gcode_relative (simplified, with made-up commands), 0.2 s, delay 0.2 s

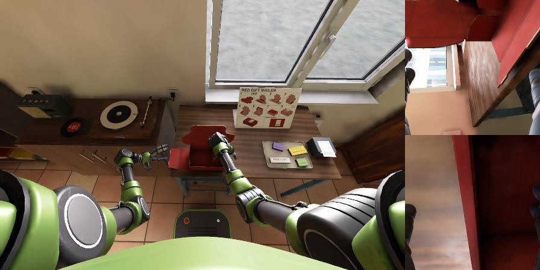R 491 -144 39, 0 0 -100, 1 100 0, 126, tips 0 -75 145, 12 73 146, -12 74 146. L 498 235 90, 36 -91 -21, -8 19 -98, 126, tips 0 75 146, 12 -74 147, -12 -73 146. Base. Head 0 58. Camera 102 1 946, 53 0 -85, 0 -100 0

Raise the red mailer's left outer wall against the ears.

T1 G91 G1 X-4.3 Y1.1 Z25.5 A3.2 B0.1 C-0.5 S126.1
